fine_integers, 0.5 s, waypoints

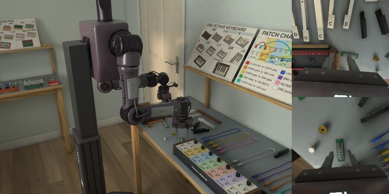R 385 -173 30, 0 0 -100, 85 -53 0, 44. L 437 99 89, 5 -2 -100, -9 -100 1, 44. Base. Camera -356 -1279 804, 40 84 -37, 90 -44 -4
38463,-17322,3002,27464,15204,-35,4371,43717,9929,8944,31215,-1440,850,4391,0,0,0

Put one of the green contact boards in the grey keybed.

38497,-17301,3047,27458,15199,-12,4371,42081,7300,6599,27502,-15249,226,4391,12,-10,-1
